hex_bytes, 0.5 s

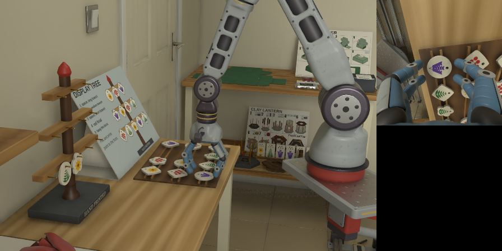R 60 575 1398, -1 100 0, -96 -1 29, 60, tips 18 -38 146, 18 38 146, -18 38 146, -18 -38 146. Base. Camera 614, 1 30 95, 100 -2 0

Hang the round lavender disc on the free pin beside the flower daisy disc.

7F77FB8AF7FC80081CADC8008768018007AA8008007AB801800856800800800800
